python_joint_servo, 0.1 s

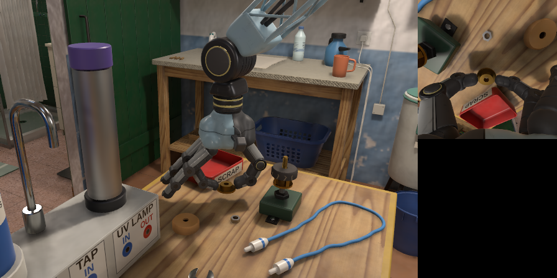R joints 14 51 32 93 -34 47 -43, 776 94 34, -1 0 -100, 25 97 0, 33, tips 0 -31 158, 30 126 155, 0 25 160, -30 126 156. Torso joints 534. Camera 165 416 429, 84 -39 -38, -41 -91 2
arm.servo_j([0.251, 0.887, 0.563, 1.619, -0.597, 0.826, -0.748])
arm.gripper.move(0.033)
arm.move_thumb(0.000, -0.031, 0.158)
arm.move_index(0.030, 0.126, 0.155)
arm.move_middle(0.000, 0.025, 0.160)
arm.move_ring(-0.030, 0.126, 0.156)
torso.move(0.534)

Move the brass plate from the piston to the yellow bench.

arm.servo_j([0.241, 0.910, 0.544, 1.625, -0.613, 0.789, -0.738])
arm.gripper.move(0.018)
arm.move_thumb(0.000, -0.025, 0.156)
arm.move_middle(0.000, 0.017, 0.156)
